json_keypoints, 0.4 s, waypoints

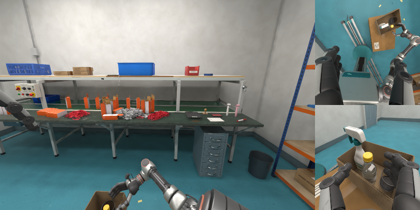R 564 -399 609, 38 86 -35, 91 -41 -1, 77, tips 0 -48 145, 23 47 147, 0 47 147, -23 48 147. L 478 -76 1180, 0 0 -100, 0 -100 0, 126, tips 0 76 145, 23 -74 147, 0 -74 147, -23 -74 147. Base. Camera 99 -80 1293, 50 -83 -25, -85 -52 0
{"right": {"points": [518.5, -501.7, 651.1, 519.6, -379.1, 609.3, 608.3, -418.7, 608.5], "thumb": [0.0, -48.2, 145.2], "index": [23.0, 47.1, 146.7], "middle": [0.0, 46.7, 146.6], "ring": [-23.0, 48.3, 146.6]}, "left": {"points": [478.3, -75.5, 1299.9, 478.3, -148.6, 1180.0, 478.3, -2.5, 1179.9], "thumb": [0.0, 75.7, 144.9], "index": [23.0, -74.0, 146.6], "middle": [0.0, -74.0, 146.6], "ring": [-23.0, -74.0, 146.6]}, "base": [0.0, 0.0, 0.000]}

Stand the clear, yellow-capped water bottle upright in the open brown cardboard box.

{"right": {"points": [495.0, -557.2, 728.5, 494.7, -434.0, 687.1, 585.9, -474.5, 686.3], "thumb": [0.0, -49.5, 145.0], "index": [23.0, 47.8, 146.7], "middle": [0.0, 47.4, 146.5], "ring": [-23.0, 48.9, 146.6]}, "left": {"points": [478.2, -75.6, 1300.0, 478.2, -148.7, 1180.1, 478.1, -2.6, 1180.0]}, "base": [-0.2, 0.0, 0.000]}
